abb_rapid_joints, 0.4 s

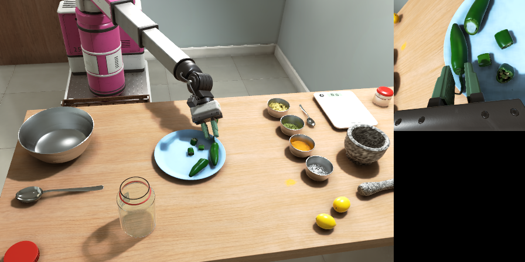R joints -23 89 239 263 -23 -36 -125, 1049 427 44, 82 10 -56, -14 -91 -38, 19. Camera 1923 210 840, -74 14 -66, 16 99 4
MoveAbsJ [-23.1,89.3,239.2,262.8,-22.9,-36.5,-124.9], vmax, fine, tool0;
g_MoveTo 19.1;

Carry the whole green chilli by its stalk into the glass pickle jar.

MoveAbsJ [-23.2,88.8,240.8,264.4,-22.9,-36.2,-124.6], vmax, fine, tool0;
